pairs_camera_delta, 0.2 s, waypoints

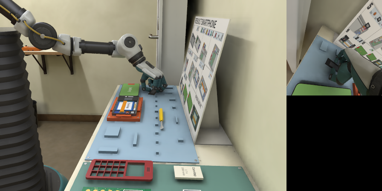R 42 -9 960, 0 94 34, 97 9 -24, 10, tips 18 28 107, 18 64 108, 6 44 67, -10 41 59, -21 40 54. Base. Camera 1132, 0 -94 -34

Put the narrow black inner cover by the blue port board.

position x=-4 y=-17 z=-16 rotation rx=+0.0 ry=+3.7 rz=+1.4 grip=-4 thumb thumb_x=+0 thumb_y=+1 thumb_z=-1 index index_x=+1 index_y=-4 index_z=-1 middle middle_x=+0 middle_y=+0 middle_z=-1 ring ring_x=-1 ring_y=+1 ring_z=-1 little little_x=+0 little_y=+1 little_z=-1 | base forward=+0 left=+0 turn_left=+0.0
